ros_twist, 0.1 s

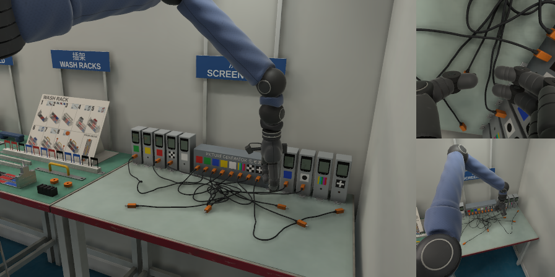R 363 -931 66, 9 -10 -99, 98 -17 10, 22, tips 0 -23 158, 15 22 160, -15 21 160. Base. Camera -601 -589 543, 95 -12 -30, -12 -99 2

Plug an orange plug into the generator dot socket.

twist: {linear: {x: -0.074, y: -0.023, z: -0.045}, angular: {x: -0.06, y: 0.07, z: -1.13}}
gripper: {position: 0.022}
thumb: {thumb_x: 0.000, thumb_y: 0.000, thumb_z: 0.000}
index: {index_x: 0.000, index_y: 0.000, index_z: 0.000}
middle: {middle_x: 0.000, middle_y: 0.000, middle_z: 0.000}
cmd_vel: {linear: {x: 0.000, y: 0.000}, angular: {z: 0.00}}
